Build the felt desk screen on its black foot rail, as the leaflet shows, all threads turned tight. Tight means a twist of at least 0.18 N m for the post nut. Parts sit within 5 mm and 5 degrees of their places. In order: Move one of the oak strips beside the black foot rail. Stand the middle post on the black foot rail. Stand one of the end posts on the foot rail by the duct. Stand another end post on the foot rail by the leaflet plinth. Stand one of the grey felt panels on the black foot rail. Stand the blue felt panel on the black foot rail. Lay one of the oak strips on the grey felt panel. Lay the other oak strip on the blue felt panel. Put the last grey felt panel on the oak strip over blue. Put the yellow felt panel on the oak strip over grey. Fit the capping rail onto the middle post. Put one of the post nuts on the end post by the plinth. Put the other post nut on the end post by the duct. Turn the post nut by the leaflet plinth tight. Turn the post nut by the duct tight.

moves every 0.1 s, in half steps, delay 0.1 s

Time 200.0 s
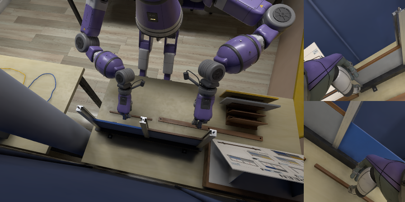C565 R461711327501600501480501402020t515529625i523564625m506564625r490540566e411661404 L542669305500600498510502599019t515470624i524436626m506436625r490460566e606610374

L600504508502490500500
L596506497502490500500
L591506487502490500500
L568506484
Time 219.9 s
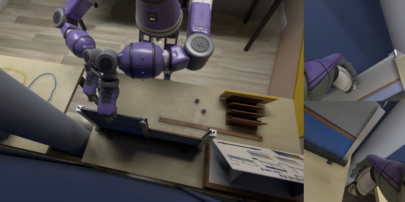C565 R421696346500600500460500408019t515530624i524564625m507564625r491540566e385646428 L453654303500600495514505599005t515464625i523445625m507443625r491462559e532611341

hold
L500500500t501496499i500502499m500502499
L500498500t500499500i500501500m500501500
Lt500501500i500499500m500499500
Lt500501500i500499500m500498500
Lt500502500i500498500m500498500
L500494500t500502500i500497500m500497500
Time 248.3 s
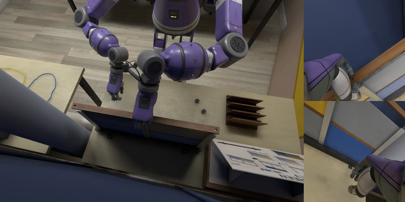C565 R450696347500600500462500407019t515530624i524564625m507564625r491540566e411646429 L486646296499600500522501598010t518471607i518436608m506455564r490462558e561615346

L500500500500502500500
hold
hold
hold
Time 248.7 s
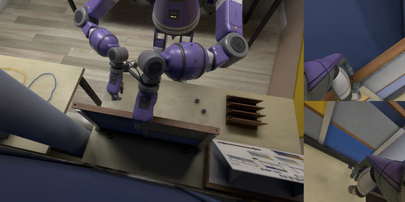C565 R450696347500600500462500407019t515530624i524564625m507564625r491540566e411646429 L486646296499600499522501597010t518471607i518436608m506455564r490462558e561615346

L500504502500502498500
L500508502
L500512500
L500512500
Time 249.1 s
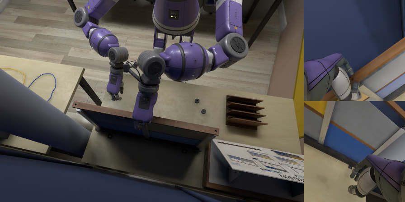C565 R450696347500600500462500407019t515530624i524564625m507564625r491540566e411646429 L486647297500600499523501597010t518471607i518436608m506455564r490462558e561615346

L500518500
L500522500
L500526500
L500524500
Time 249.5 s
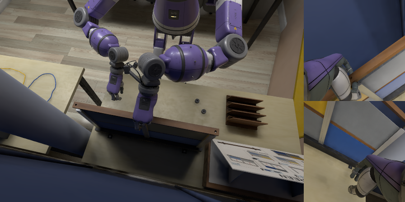C565 R450696347500600500462500407019t515530624i524564625m507564625r491540566e411646429 L485649297500600499523501597010t518471606i518437607m506455564r490462558e561617346

L500518500
hold
hold
L500498500
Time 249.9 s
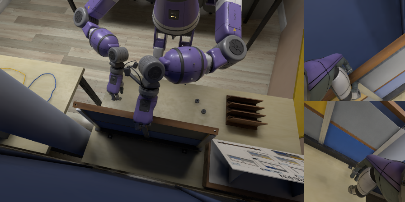C565 R450696347500600500462500407019t515530624i524564625m507564625r491540566e411646429 L485652296500600499523501597006t518469606i519441606m506455564r490462558e561618346

L500492500
L500488500
L500484500e502486496
hold
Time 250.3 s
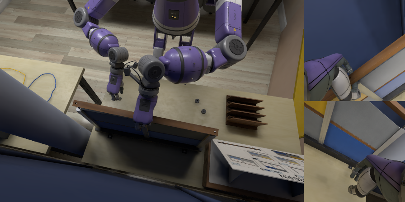C565 R450696347500600500462500407019t515530624i524564625m507564625r491540566e411646429 L486651296500600499523501597006t518469606i519441606m506455564r490462558e561617346

hold
L500498500
hold
hold
L500498500494500499500
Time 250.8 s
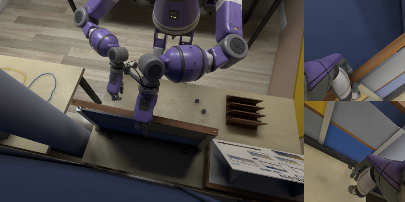C565 R450696347500600500462500407019t515530624i524564625m507564625r491540566e411647428 L486649296500600499523501597006t518469606i519441606m506455564r490462558e562616346

L500498498488500499500
L500500496484500500500
L501500494482498500500
L502498496482498500500
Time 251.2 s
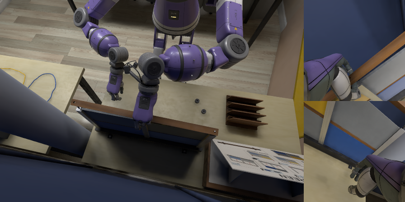C565 R450696347500600500462500407019t515530624i524564625m507564625r491540566e411647428 L485649296500600492523508597006t518469606i519441606m506455564r490462558e563617346

L500498496482500502500
L500500496484500502500
L500500498488500499500
L500500498492500499500
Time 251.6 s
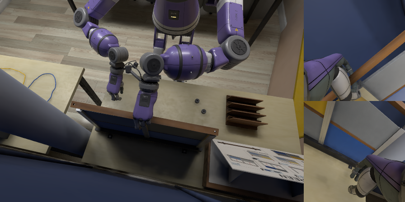C565 R450696347500600500462500407019t515530624i524564625m507564625r491540566e411647428 L486649294500598479523520595006t518469606i519441606m506455564r490462558e564618346

hold
L500500500
hold
hold
L500498500494500501500
